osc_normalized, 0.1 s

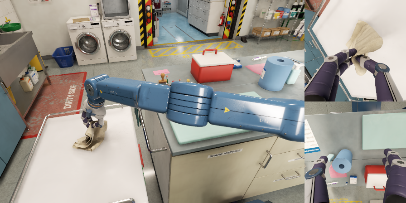R 547 -225 422, 0 0 -100, 0 100 0, 126, tips 0 -75 146, 12 74 147, -12 74 147. L 451 831 163, 26 33 -91, -51 -75 -42, 0, tips 0 8 145, 12 -4 147, -12 -4 148. Camera -136 678 676, 79 -15 -59, -21 -98 -3

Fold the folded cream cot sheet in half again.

[0.000, 0.000, 0.000, 0.000, 0.000, 0.000, -1.00, 0.000, 0.000, 0.000, 0.000, 0.000, 0.000, 0.000, 0.000, 0.000, -0.003, 0.000, 0.002, 0.000, 0.000, 0.000, 0.99, 0.000, 0.000, 0.000, 0.000, 0.000, 0.000, 0.000, 0.000, 0.000]
